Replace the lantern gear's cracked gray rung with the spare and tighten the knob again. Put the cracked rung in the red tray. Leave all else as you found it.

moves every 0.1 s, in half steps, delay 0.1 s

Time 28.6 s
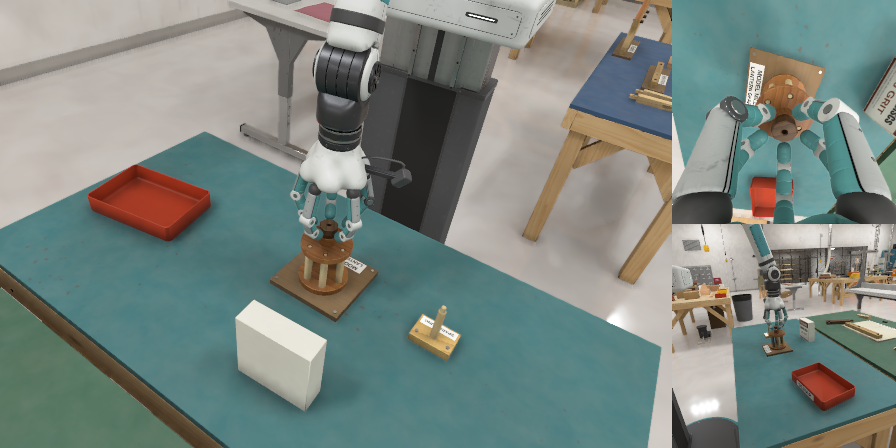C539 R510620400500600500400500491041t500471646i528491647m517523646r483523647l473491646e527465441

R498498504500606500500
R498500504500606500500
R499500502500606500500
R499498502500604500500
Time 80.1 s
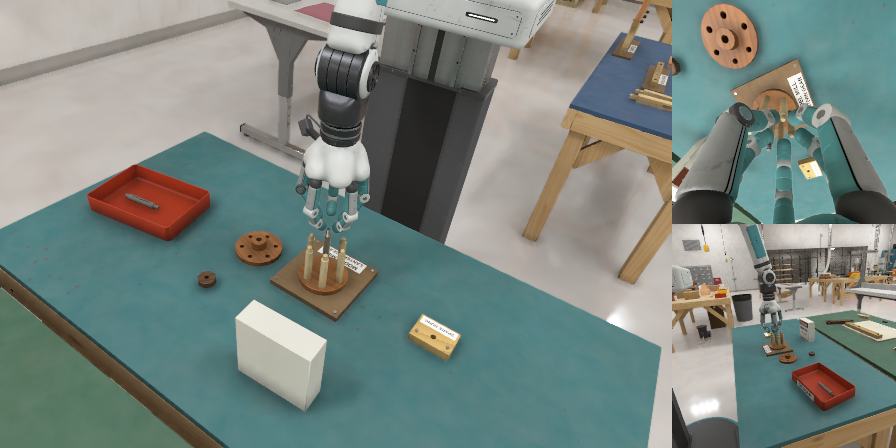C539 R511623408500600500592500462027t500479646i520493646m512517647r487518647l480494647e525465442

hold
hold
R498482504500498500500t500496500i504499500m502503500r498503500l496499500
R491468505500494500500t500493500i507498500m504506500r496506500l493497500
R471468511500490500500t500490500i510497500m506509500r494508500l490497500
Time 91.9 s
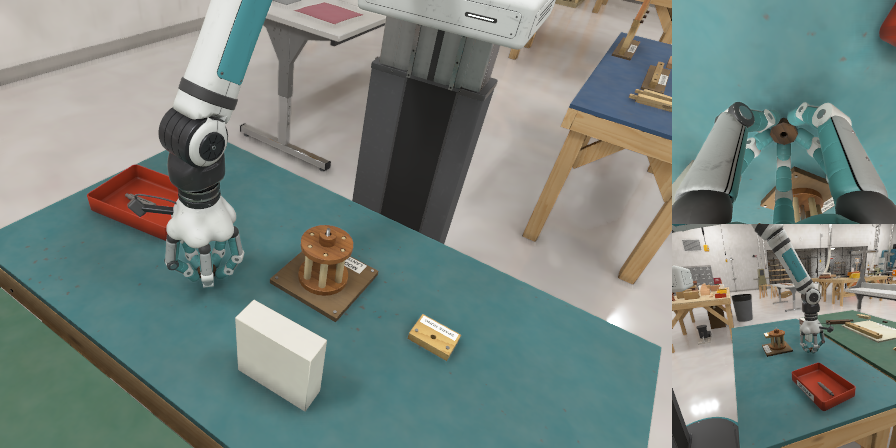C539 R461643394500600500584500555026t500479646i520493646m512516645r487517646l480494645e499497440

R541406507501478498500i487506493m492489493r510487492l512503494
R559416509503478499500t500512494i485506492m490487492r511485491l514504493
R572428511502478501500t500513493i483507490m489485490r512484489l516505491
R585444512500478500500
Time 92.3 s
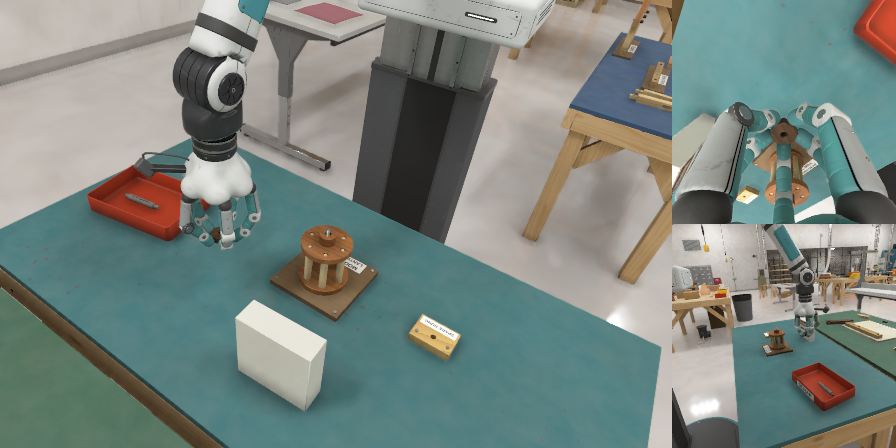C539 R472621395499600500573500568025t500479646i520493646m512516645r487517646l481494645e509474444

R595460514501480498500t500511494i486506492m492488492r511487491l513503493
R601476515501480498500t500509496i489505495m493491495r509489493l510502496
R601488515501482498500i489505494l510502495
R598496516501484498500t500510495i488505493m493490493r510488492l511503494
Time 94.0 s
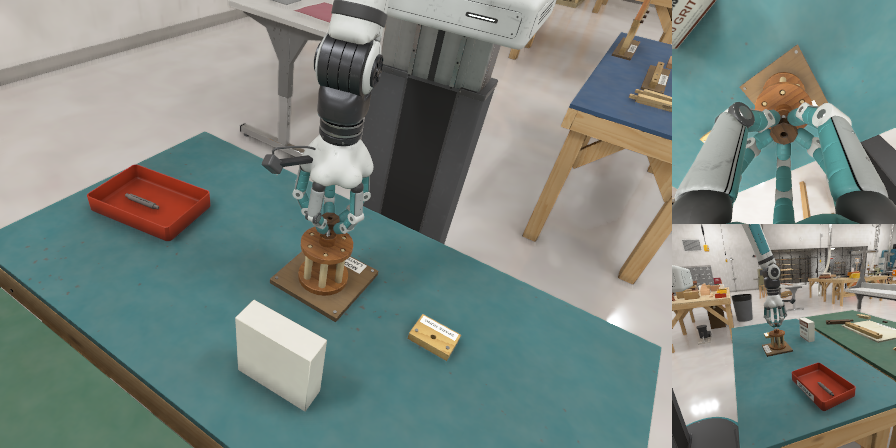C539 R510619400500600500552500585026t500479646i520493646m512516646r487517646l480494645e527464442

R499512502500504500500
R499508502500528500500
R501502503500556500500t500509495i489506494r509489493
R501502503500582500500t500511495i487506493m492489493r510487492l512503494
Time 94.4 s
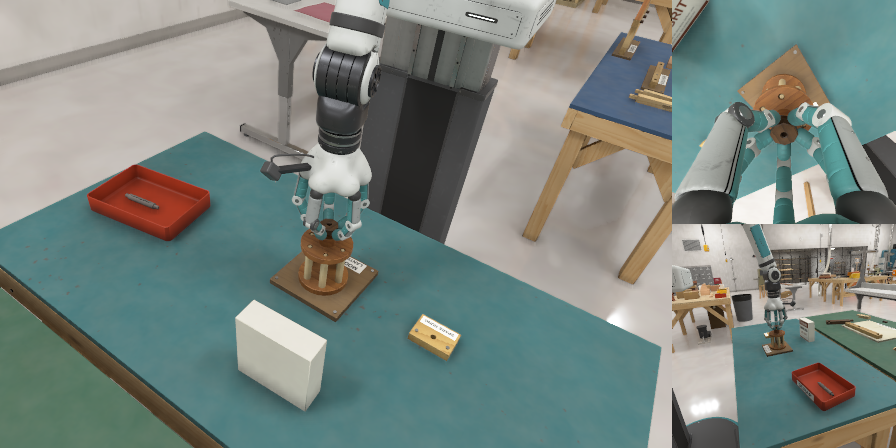C539 R510621400500600500559500581026t500479646i520493646m512516646r488517646l481494645e527466440

R501502503500598500500t500512494i484507491m490487492r511485490l514503493
R501502503500604500500t500513493i483508490m489486491r512483489l516504492
R501500503500606500500r512484489l515504492
R501500503500606500500
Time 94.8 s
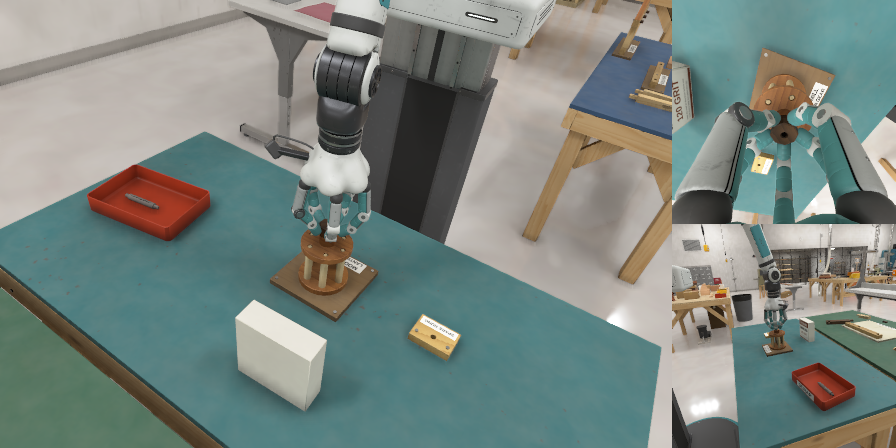C539 R510621400500600500596500526025t500479646i520493646m512516646r488517646l481494645e527466440

R501502503500606500500l514503492
R500502504500606500500
R500500504500606500500
R501500503498604499500
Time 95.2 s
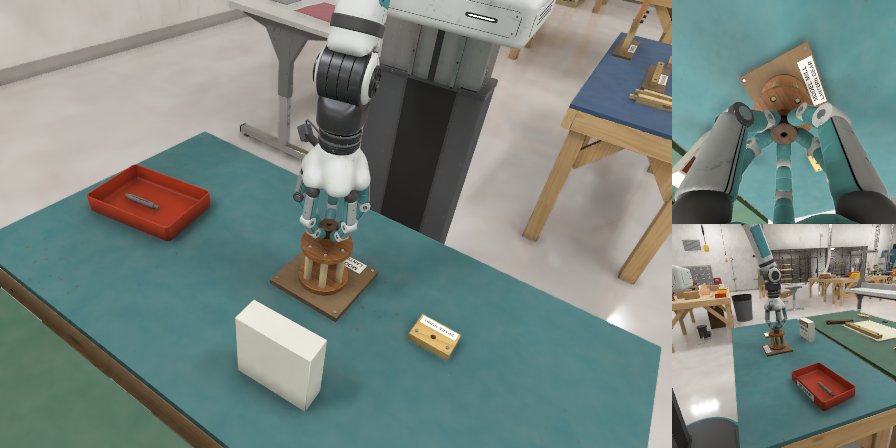C539 R510621400500600500582501443025t500480646i520493645m512516646r488517646l481494645e527467440

R501502503498604499500
R501502503500606500500l516504492
R501500503500606500500
R501502503500606500500
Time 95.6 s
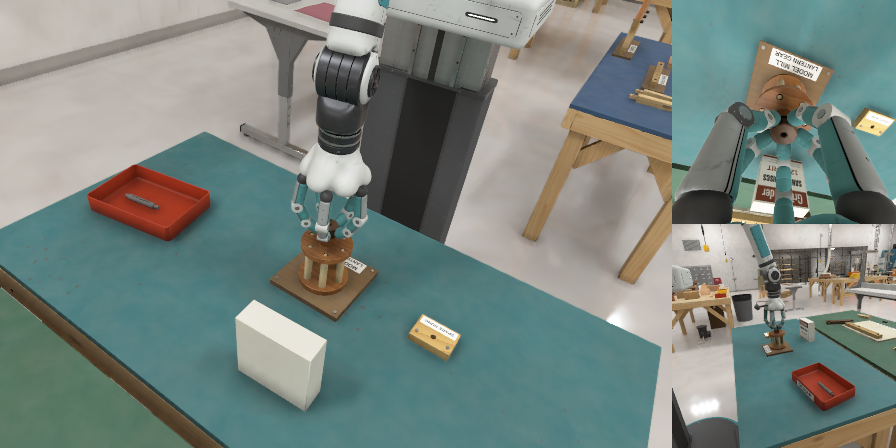C539 R510621400500600500528500404025t500479646i520493645m512516645r487516646l481494645e527467440

R501502503500606500500
R501500503498606499500
R501502503498604499500
R501502503501604498500
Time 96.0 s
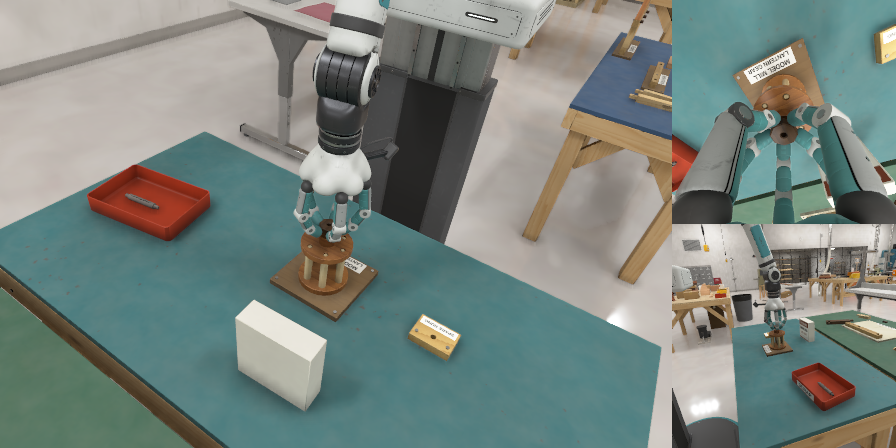C539 R510621400500600500444500417025t500480646i519493645m512516646r487517646l481494645e526466440

R501502503501606498500
R501502503500606500500
R501502503500606500500
R501502503500606500500
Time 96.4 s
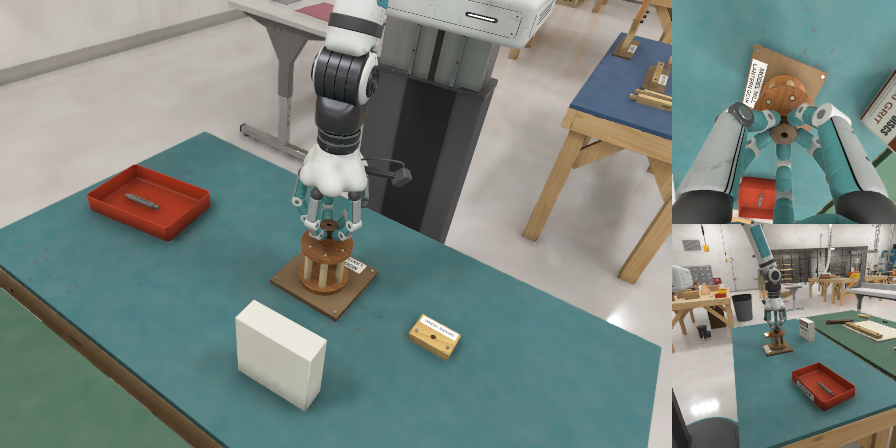C539 R510621400500600500402500481025t500480646i519493645m512516646r487517646l481494645e526467440

R501502503500606500500
R501502503500604500500
R501502503500604500500
R501502503500606500500
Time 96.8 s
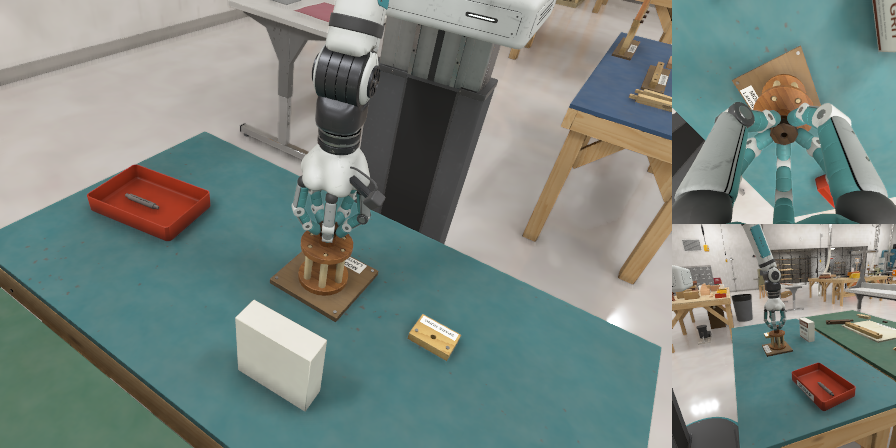C539 R510622400500600500417500555025t500480646i520493645m512516646r487517646l481494645e526467440

R501502503500606500500
R501502503500606500500i484509490r513485489l515502492
R501502503500602500500
R501502503500590500500
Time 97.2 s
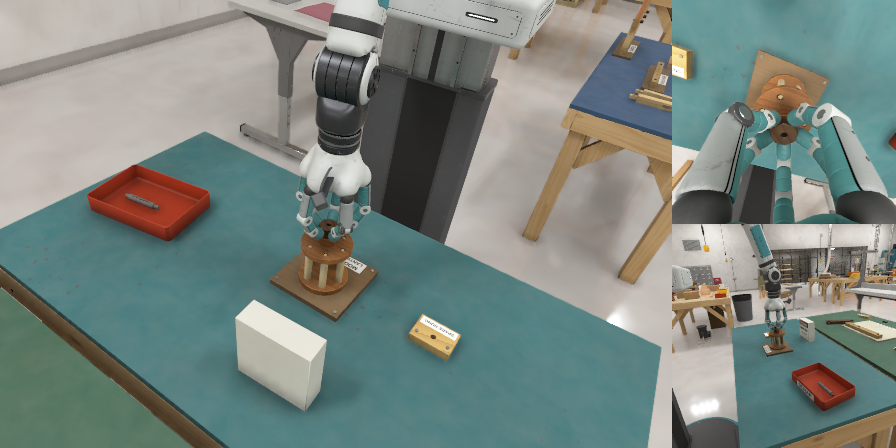C539 R510622400500600500480500598025t500480646i520494645m512516646r488517646l481494645e526467440

R501502503500572500500
R501502503500542500500
R501502503500516500500
hold
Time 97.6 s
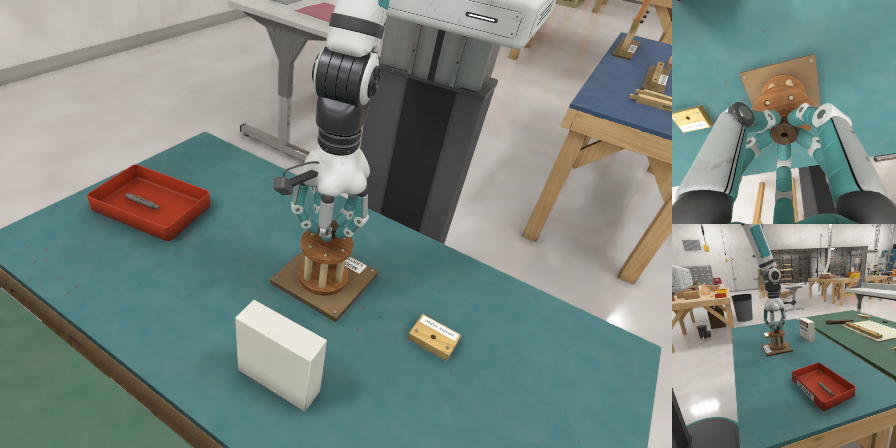C539 R510622400500600500521500598025t500480646i520494645m512516646r488517646l481494645e526467440

hold
R501502503500496500500t500510495i487507493m492489493r510488492l512502494
R501502503500494500500t500503498i496502498m497496498r504496498l504501498
Rt500499500i500499500m501500500r500501500l499500500
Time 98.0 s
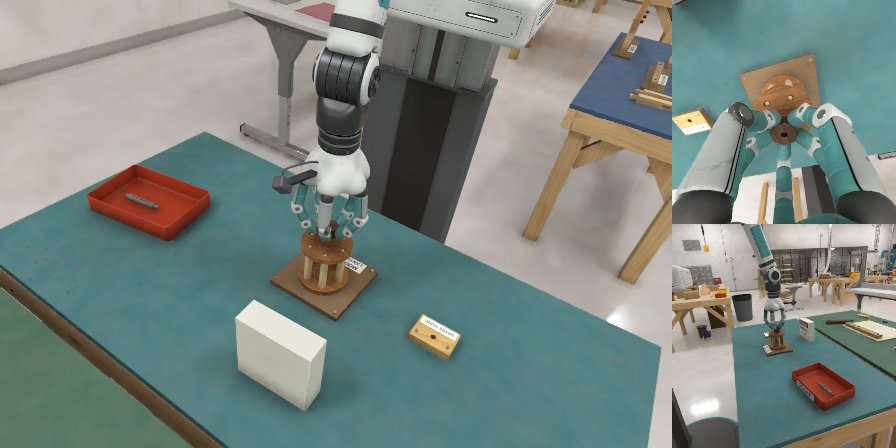C539 R510622400500600500522500598025t500480646i520494646m512517646r488517646l481494645e527467440

Ri501500500
Rt500499500m500501500r500501500l499500500
R501502503500494500500i501500500m500501500r499500500
R500500504500468500500t500497500i502499500m501502500r498502500l497499500
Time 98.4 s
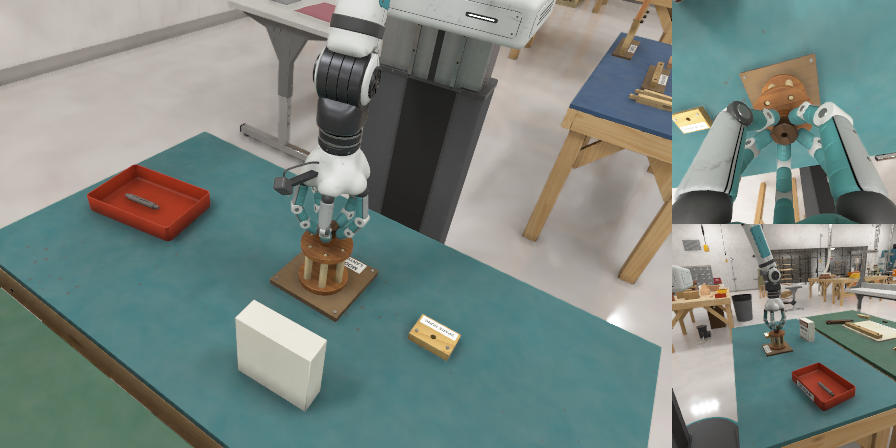C539 R510622400500600500521500598029t500478646i522493646m513518646r487519646l479494645e527467440

R500498504498440499500t500496500i503499500m502503500r497503500l497499500
R499498502498416499500t500496500r498503500
R499498502500402500500t500498500m502502500l498499500
R499498502500396500500i502500500m502502500l498499501
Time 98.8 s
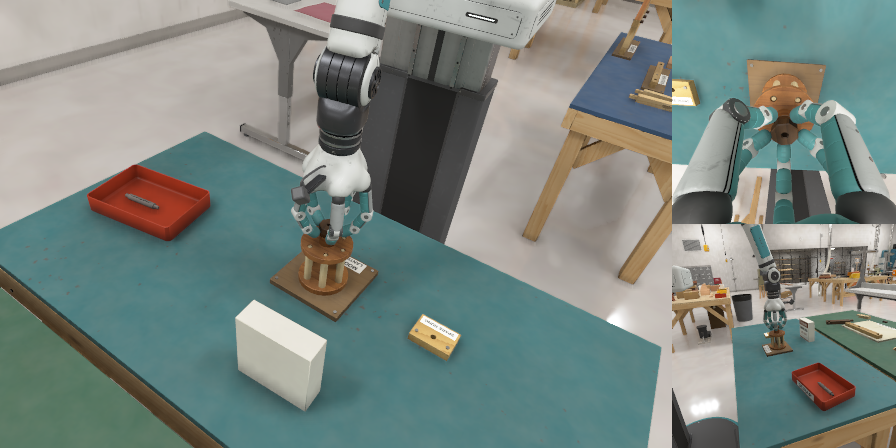C539 R510622400500600500481500598036t500474646i524492646m514520646r484521646l477493645e526467440

R499496502500394500500t500499500r500501500l497499501
R499496502500394500500l498499501
R499498502500394500500
R498498504500394500500r499501500l499499500
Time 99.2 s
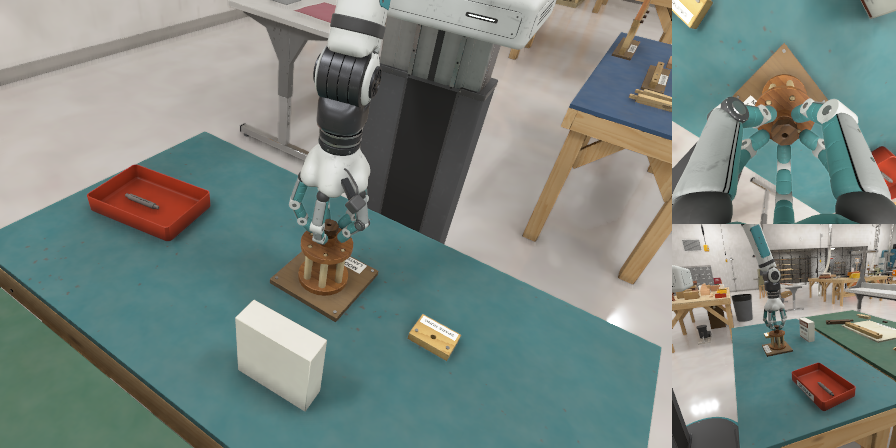C539 R510622400500600500417500556039t500473646i526492646m516522646r484522646l474492646e527467440

R498498504500394500500
R499498502500394500500
R499498502500394500500
R499498502501394498500
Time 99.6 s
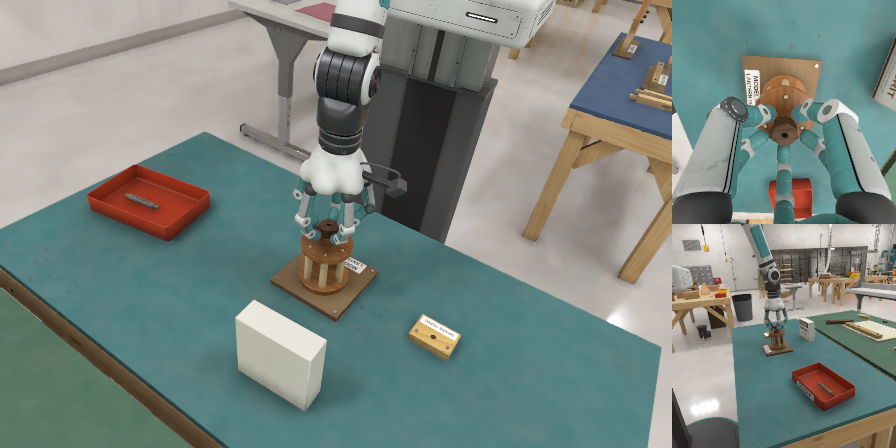C539 R510622400500600500402500481040t500472646i526492646m516522646r483523646l474491646e527467440

R499498502501394498500
R499498502500394500500
R500498504500394500500
R501496503500394500500
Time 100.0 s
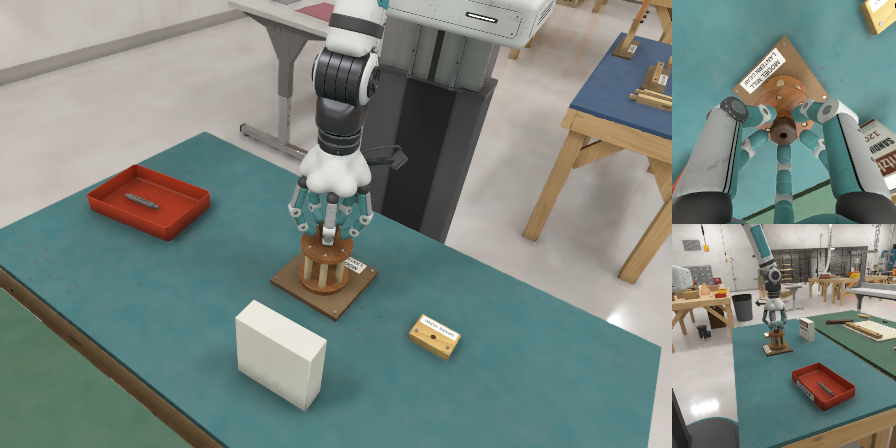C539 R510622400500600500445500417040t500472646i526492646m516522646r483523646l474491646e526467440

R499496502500394500500
R499498502500394500500
R499498502500394500500
R499498502500394500500
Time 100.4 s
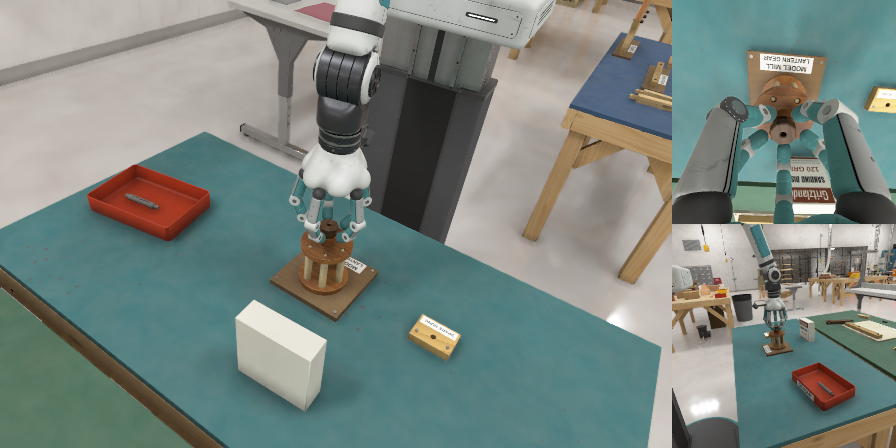C539 R510621400500600501530501405040t500472646i526492646m516522646r483523646l474491646e527466440

R499498502500394500500
R500498504500396500500
R500498504500396500500
R499498502500394500500
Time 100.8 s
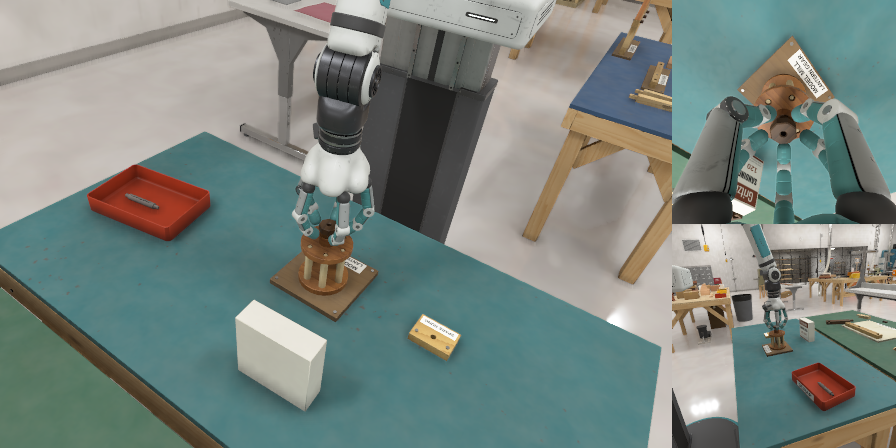C539 R510621400500600501584501446040t500472646i526492646m516522646r483523646l474491646e527466440

R499498502500394500500
R499498502500394500500
R499496502500394500500
R499496502500394500500
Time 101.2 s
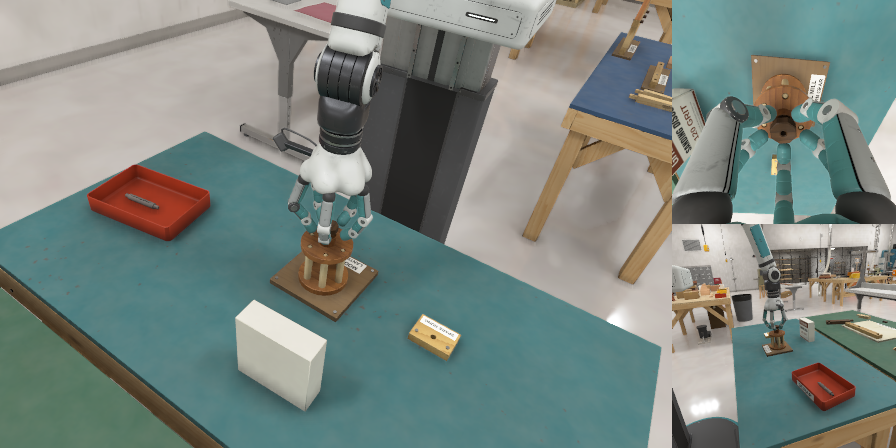C539 R510621400499600500598500521040t500472646i526492646m516522646r483523646l474491646e527466440

R500498504500404500500
R498498504500418500500
R499498502500446500500
R499498502
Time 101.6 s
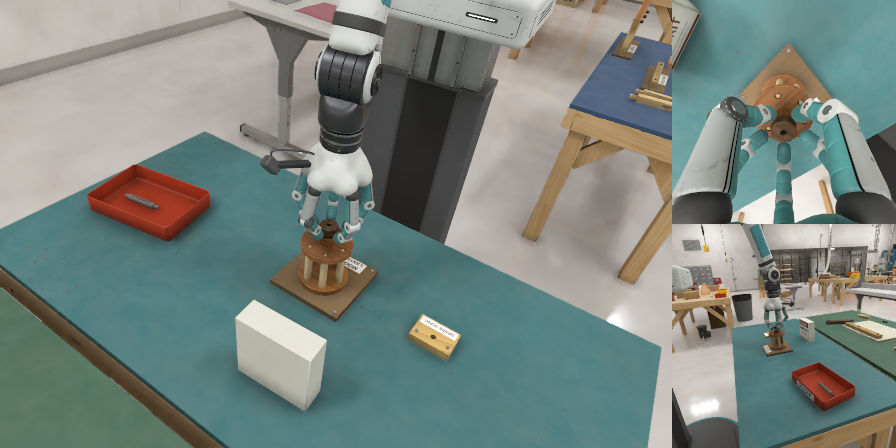C539 R510621400499600500560500580040t500472646i526492646m516522646r483523646l474491646e527466440

hold
R498498504498500499500
hold
R499498502
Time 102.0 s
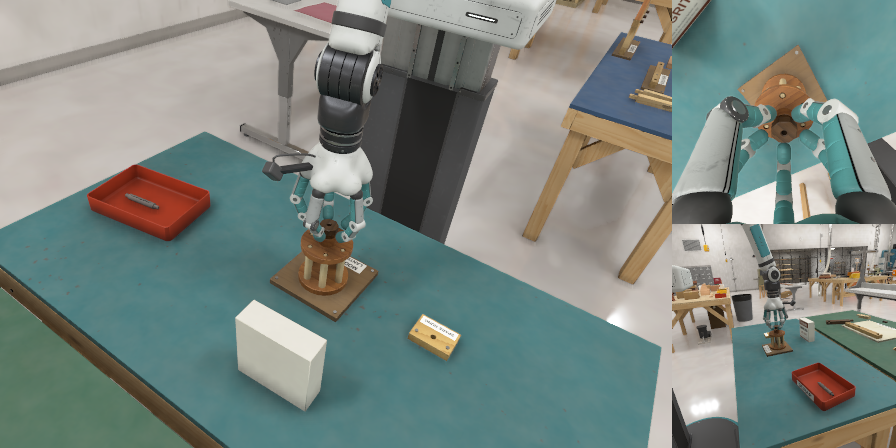C539 R510621400499600500552501585040t500472646i526492646m516522646r483523646l474491646e527466441

Rt500499500
R501498503500502500500t500503500i497500500m498497500r502497500l503501500
R501498503500504500500r503496500l504501500
R499498502500504500500i496501500m497497500
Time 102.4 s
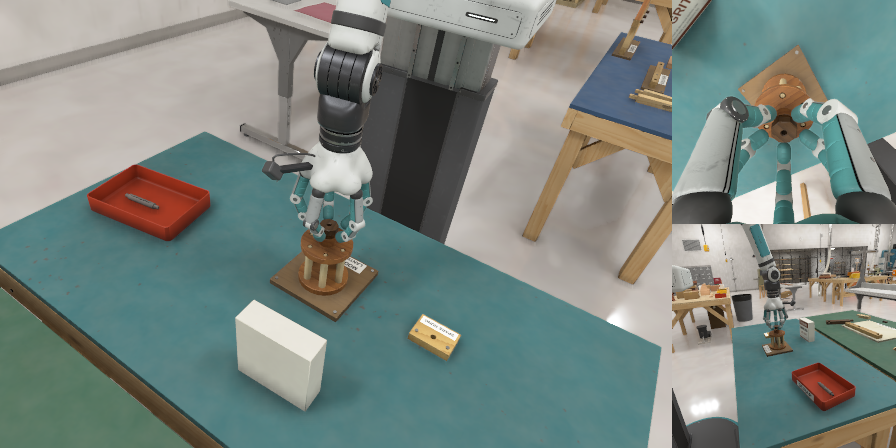C539 R510621400499600500553500585038t500473646i525492646m516521646r484522646l475492646e527466441

Rt500503500i497501500m497496500r503496500l504501500
Rt500503500i497501500l504501500
R498498504500502500500t500503500
R499498502500522500500t500503499i494502497m496494497r504495497l506502497
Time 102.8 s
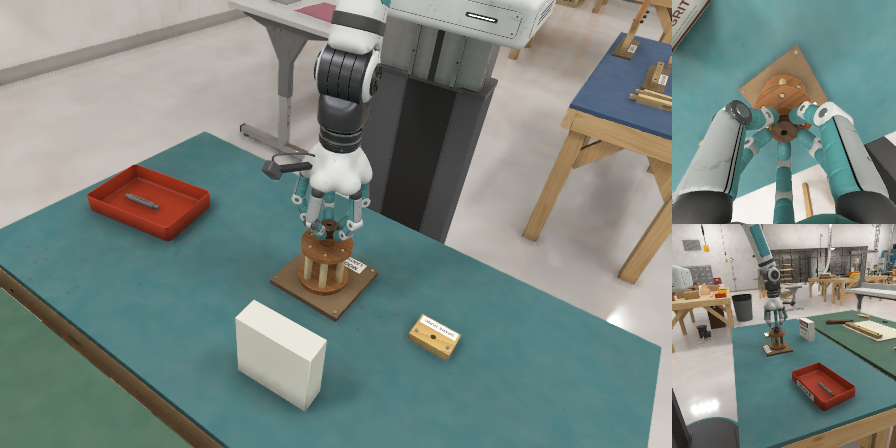C539 R510621400499600500554500584029t500477646i522493646m513518647r487518647l479493647e527466441

R499500502500552500500t500509495i485505492m490486491r510487491l515505491
R499500502500578500500t500513492i480507488m487482487r512483487l521507487
R499498502500596500500m487483487r511484489
R499496502498604499500t500515491i477508485m485480484r513481486l523508485
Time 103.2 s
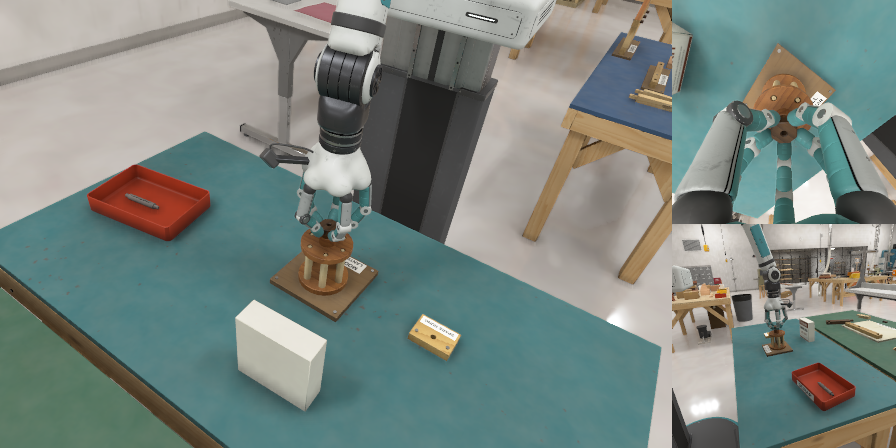C539 R510621400499600500585500553025t500479645i520493645m513517646r489516645l481493645e527466440

R498496504498606499500t500519488i472510480m481476479r516477481l528510480
R500496504500606500500t500522486i469511476m480473475r518474477l531511476
R501496503500606500500m480472475
R501496503500606500500t500522486i468510476r519473476l532512475
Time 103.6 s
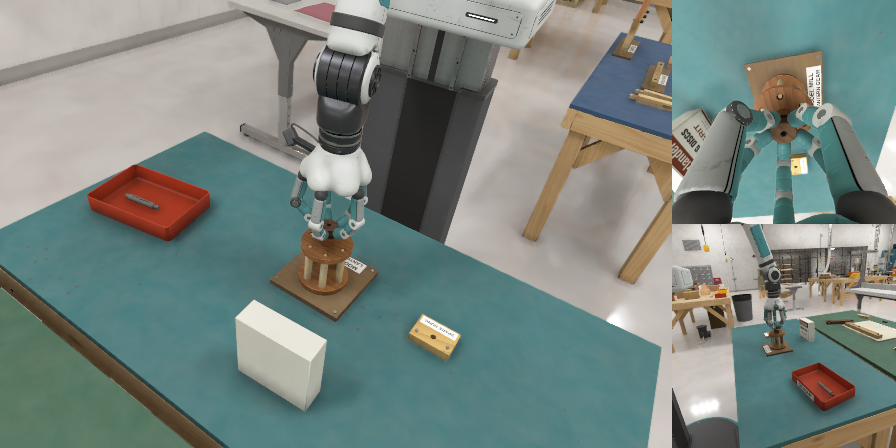C539 R510621400500600500595500468024t500479644i519494645m512516645r489515645l481493645e527466440

R500496504500606500500t500523485i468510475m479472474r519473475l532512474
R500496504500606500500
R500496504500606500500
R500496504500606500500m479471474r520473475l533513474
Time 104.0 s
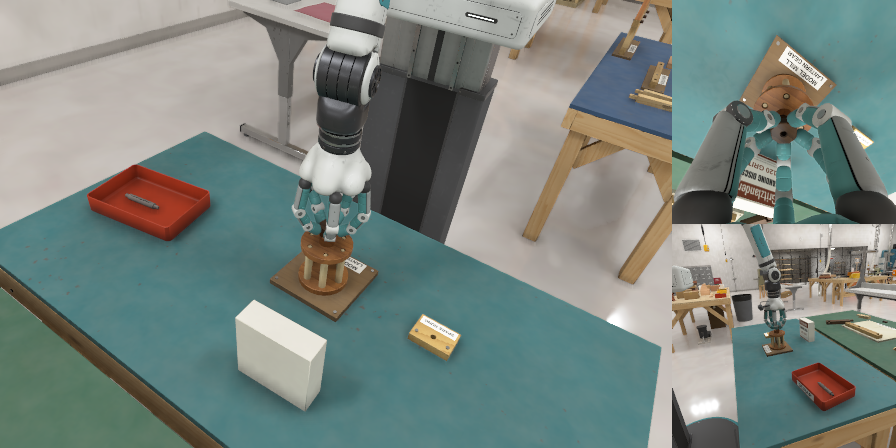C539 R510621400500600500553500415024t500480644i519494644m512517645r489515645l481493645e527466440

R500496504500606500500m479471473
R500496504498606499500i467510475
R501496503498606499500
R501496503501606498500
